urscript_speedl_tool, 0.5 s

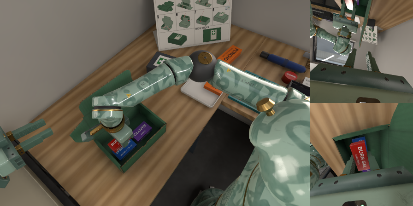R -135 628 277, -1 100 1, -73 -1 68, 35. L -301 443 230, 67 24 70, -73 1 69, 30. Base. Camera 724, -2 82 57, 100 2 0

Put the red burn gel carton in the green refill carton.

speedl(in_tool([-0.003, 0.003, 0.107, 0.02, 0.01, 0.03]), a=5) # right
rq_move(142) # right
speedl(in_tool([0.000, 0.000, 0.000, 0.00, 0.00, 0.00]), a=5) # left
rq_move(185) # left
set_base([0.000, 0.000, 0.000])
